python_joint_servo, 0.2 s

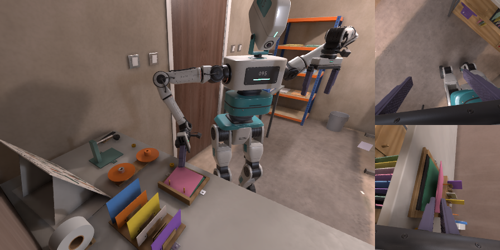R joints 20 91 -92 118 -58 -65 -113, 376 -497 45, 91 -24 -32, 26 -27 93, 13. L joints -22 130 56 123 135 -89 60, 304 216 350, 0 0 -100, 0 -100 0, 128. Torso joints 381. Base. Camera 1025 -593 623, -87 17 -47, 19 98 0
right.servo_j([0.348, 1.588, -1.602, 2.058, -1.007, -1.139, -1.971])
right.gripper.move(0.013)
left.servo_j([-0.389, 2.265, 0.976, 2.150, 2.348, -1.561, 1.045])
left.gripper.move(0.128)
torso.move(0.381)
base.move(0.000, 0.000, 0.000)

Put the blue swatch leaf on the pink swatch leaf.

right.servo_j([0.327, 1.587, -1.619, 2.098, -1.011, -1.179, -1.988])
